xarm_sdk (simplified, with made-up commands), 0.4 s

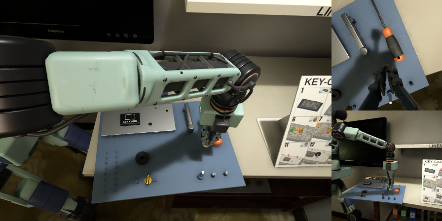R 606 77 74, 1 0 -100, 100 8 1, 7. Base. Camera 506 -229 613, -7 59 -81, 99 17 3
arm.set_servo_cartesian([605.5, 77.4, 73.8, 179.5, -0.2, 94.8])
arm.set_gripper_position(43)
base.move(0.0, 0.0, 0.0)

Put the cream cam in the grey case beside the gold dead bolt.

arm.set_servo_cartesian([536.1, 133.5, 89.9, 179.7, 0.0, 76.1])
arm.set_gripper_position(28)
